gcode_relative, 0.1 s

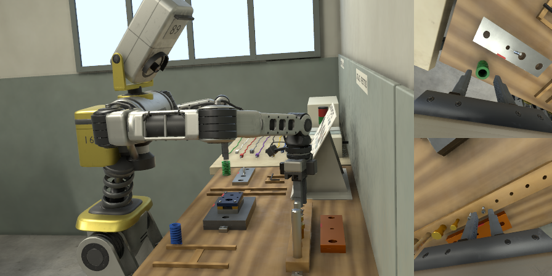R 505 -66 75, 0 0 -100, 26 96 0, 23. L 192 550 80, 0 0 -100, 26 -97 0, 50. Base. Camera 564 -1435 485, -21 96 -16, 98 21 -7

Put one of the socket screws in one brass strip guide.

T1 G91 G1 X1.4 Y0.0 Z-5.0
